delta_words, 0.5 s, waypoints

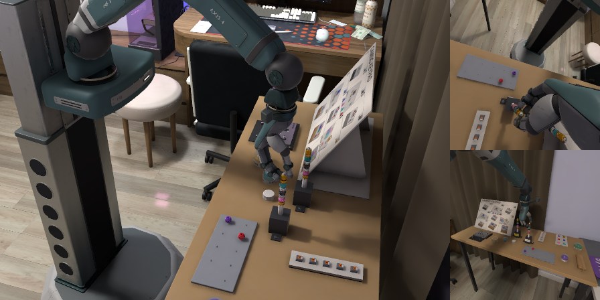R 137 658 833, 42 80 -43, -56 60 57, 17, tips 15 31 124, 24 62 125, 6 63 125. Camera 828, 1 58 81, 100 -1 0

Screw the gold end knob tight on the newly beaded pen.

R left 1 tipaway 0 close 7t500501500i499495500m500497500
